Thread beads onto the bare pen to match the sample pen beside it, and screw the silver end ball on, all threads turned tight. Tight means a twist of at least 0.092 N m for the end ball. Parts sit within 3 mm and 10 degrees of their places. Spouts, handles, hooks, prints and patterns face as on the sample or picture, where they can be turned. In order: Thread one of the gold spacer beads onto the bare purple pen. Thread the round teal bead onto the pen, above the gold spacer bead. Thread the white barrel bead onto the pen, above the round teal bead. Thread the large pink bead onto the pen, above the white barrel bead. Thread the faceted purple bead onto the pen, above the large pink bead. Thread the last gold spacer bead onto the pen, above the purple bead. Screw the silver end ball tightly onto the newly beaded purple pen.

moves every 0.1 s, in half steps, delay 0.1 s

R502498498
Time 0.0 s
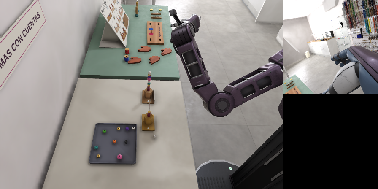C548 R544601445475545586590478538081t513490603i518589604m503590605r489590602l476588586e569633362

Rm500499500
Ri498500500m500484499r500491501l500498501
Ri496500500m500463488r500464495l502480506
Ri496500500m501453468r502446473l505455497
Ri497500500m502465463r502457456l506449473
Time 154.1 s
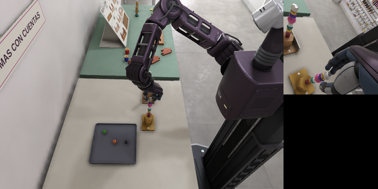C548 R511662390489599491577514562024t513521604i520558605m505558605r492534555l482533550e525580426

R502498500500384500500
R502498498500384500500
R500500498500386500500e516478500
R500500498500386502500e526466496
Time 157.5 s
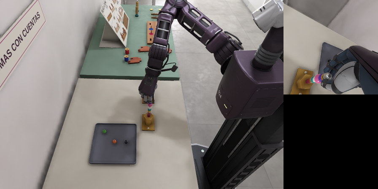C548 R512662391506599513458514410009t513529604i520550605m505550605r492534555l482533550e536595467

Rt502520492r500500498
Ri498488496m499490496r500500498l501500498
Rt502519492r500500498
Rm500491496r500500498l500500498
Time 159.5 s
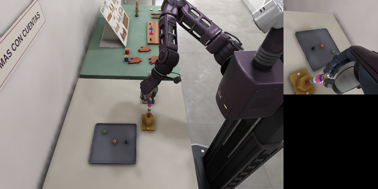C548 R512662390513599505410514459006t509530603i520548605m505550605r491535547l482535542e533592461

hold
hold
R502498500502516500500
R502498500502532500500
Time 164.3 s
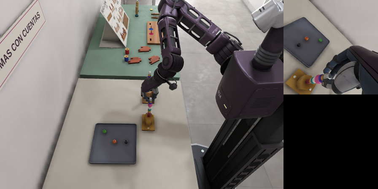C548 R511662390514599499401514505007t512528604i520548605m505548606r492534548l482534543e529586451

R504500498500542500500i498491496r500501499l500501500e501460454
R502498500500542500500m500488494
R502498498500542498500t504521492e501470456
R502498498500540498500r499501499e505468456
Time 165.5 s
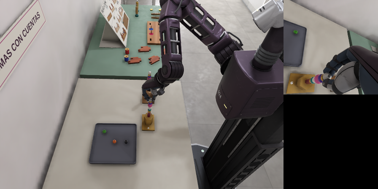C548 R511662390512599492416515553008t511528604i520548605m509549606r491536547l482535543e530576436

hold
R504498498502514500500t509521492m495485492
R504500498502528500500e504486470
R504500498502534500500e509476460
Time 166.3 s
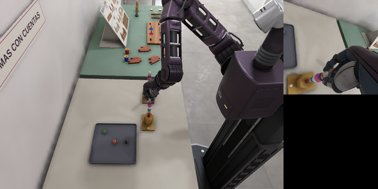C548 R512662390509599490432514572001t513531604i522551605m505540601r491536547l482535543e531572429

hold
hold
R498500498t504509497i498492498m500501501
Rt500499500i501499500m500499500
Rt500498500i501501499m500502500
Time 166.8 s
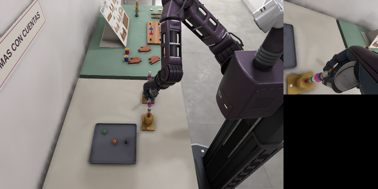C548 R512662390510599490432514572003t512531604i522552606m505540601r491536547l482535543e531573429

Rt500496500i500504499m500505500
Rt501492500i500508499m501514502r500500501l500500501
Ri498508500m501518504r500498505l500499503
Ri497505500m501519505r500499503
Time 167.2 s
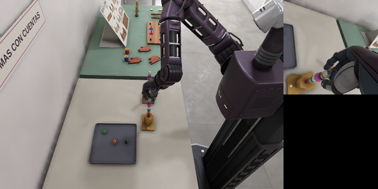C548 R512662390510599490432514572019t513524604i522559605m505551603r491536549l481535544e531573429

Ri498499500m500511503r500498505l501498504
Rm500501501r500499504l500500503
Rm500497500r500499504
Rl500500501
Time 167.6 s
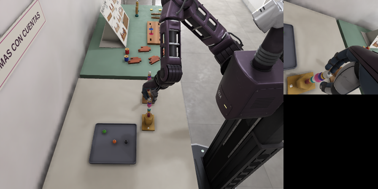C548 R512662390510599490432514572025t513522604i520558605m505559605r491534554l481534548e530573429

Rt500500501l501500501
Rm500499500
hold
Rl500499501
R502498498t500494500i500505500m500506500
R502490498t500489500i500510500m500511500
R502480498
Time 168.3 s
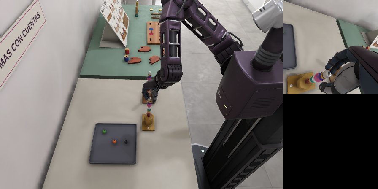C548 R512661390510599490432514572034t513517605i520562605m505563605r491534555l482533550e531572429

R502462498
R500444498e536462507
R502436498e548450501
R502436496e544458505
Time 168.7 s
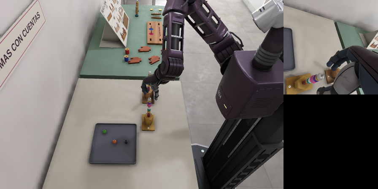C548 R511652390510599490432514572045t513511605i520568605m505568605r491534555l482533550e537566431

R502452496e530476508
R500468498
R500486498
R502494498
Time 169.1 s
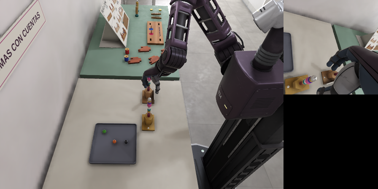C548 R512645390510599490432514572045t513511605i520568605m505568605r491534555l482533550e541562432

hold
hold
hold
hold
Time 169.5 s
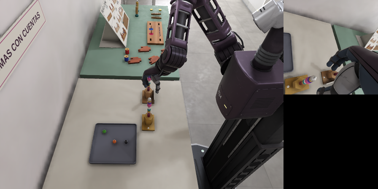C548 R512644390510599490432514572045t513511605i520568605m505568605r491534555l482533550e542562432

hold
hold
hold
hold
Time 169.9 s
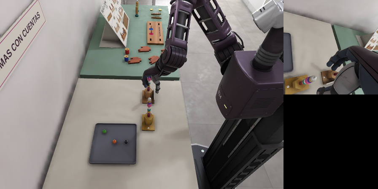C548 R512644390510599490432514572045t513511605i520568605m505568605r491534555l482533550e542562432

done
